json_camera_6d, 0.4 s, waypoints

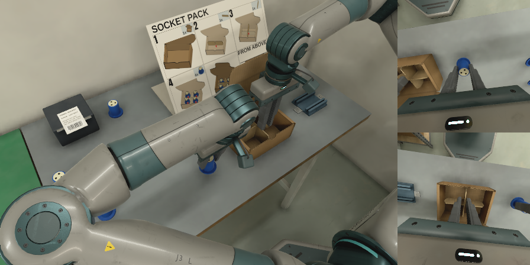R 189 -28 809, 0 63 78, -83 43 -35, 16. L 26 71 742, -15 44 88, -82 44 -36, 33. Base. Camera 694, 0 -63 -78
{"right": {"position": [0.189, -0.028, 0.809], "rotation": [0.554, 0.649, -0.522, -0.832, 0.429, -0.351], "gripper": 0.016}, "left": {"position": [0.026, 0.071, 0.742], "rotation": [0.552, 0.779, -0.297, -0.820, 0.445, -0.360], "gripper": 0.033}, "base": [0.000, 0.000, 0.000]}

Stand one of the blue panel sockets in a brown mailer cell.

{"right": {"position": [0.241, -0.082, 0.783], "rotation": [0.294, 0.744, -0.600, -0.956, 0.227, -0.188], "gripper": 0.030}, "left": {"position": [0.048, -0.001, 0.694], "rotation": [0.551, 0.781, -0.292, -0.820, 0.443, -0.362], "gripper": 0.022}, "base": [0.000, 0.000, 0.000]}
